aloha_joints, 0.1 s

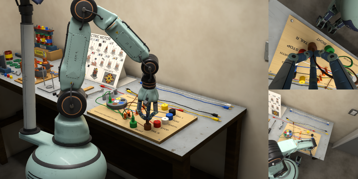R joints 47 1 133 16 44 -144, 211 -207 77, 1 10 -100, 8 99 10, 3, tips 0 -10 146, 9 5 146, -8 4 146. Torso joints 241. Base. Camera -943 -977 782, 75 54 -38, 57 -82 -5
[0.813, 0.015, 2.327, 0.279, 0.769, -2.505, 0.02, 0.000, -0.010, 0.146, 0.009, 0.005, 0.146, -0.008, 0.004, 0.146, 0.241, 0.000, 0.000, 0.000]

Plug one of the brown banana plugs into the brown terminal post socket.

[0.816, -0.004, 2.320, 0.271, 0.792, -2.497, 0.11, 0.000, -0.020, 0.147, 0.017, 0.010, 0.147, -0.017, 0.009, 0.147, 0.241, 0.000, 0.000, 0.000]
